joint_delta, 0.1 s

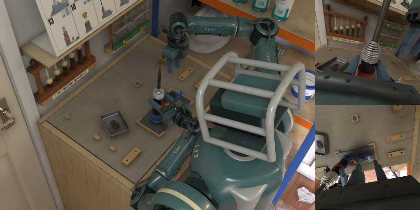R joints 115 59 -107 100 -76 93 38, 453 -309 1074, -1 0 -100, 2 -100 0, 36. L joints 35 -12 -79 97 -47 -84 67, 433 -176 1029, 98 -17 -9, -17 -98 0, 46. Torso joints 419. Base. Camera -122 599 2101, 38 -53 -76, -79 -61 4

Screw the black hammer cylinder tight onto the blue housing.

R501499501500501501501500 L493453500446454445517480 B500500500
